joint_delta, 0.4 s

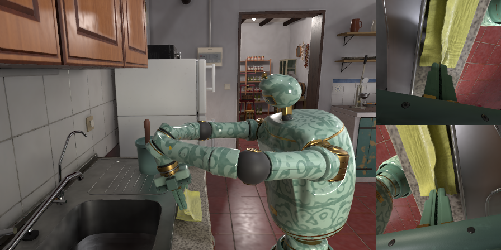R joints 107 1 -82 59 153 -132 29, 537 17 44, -29 5 -95, 94 -16 -30, 2. L joints 113 24 -94 69 160 -137 -2, 565 175 45, -31 6 -95, -94 17 31, 1. Torso joints 209. Camera 665 983 475, -15 -97 -20, -99 15 -2

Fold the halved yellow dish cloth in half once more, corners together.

R473475504423489488453498 L470458496414494484466499
